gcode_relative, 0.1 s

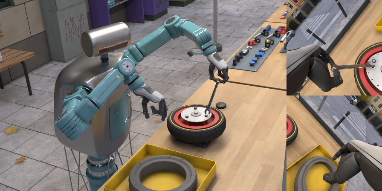R 447 -259 271, 0 0 -100, 100 -1 0, 32, tips 16 15 124, 15 79 126, 6 44 74. L 598 152 245, 0 0 -100, -93 36 0, 6, tips 19 -32 107, 18 -60 108, 6 -45 63. Base. Camera 980 -1490 1020, -38 81 -44, 92 39 -8

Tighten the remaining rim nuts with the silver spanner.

T1 G91 G1 X0.0 Y0.0 Z0.0 A0.0 B0.0 C0.0 S31.4
T2 G91 G1 X-1.3 Y-2.3 Z12.5 A0.0 B0.0 C0.0 S0.0
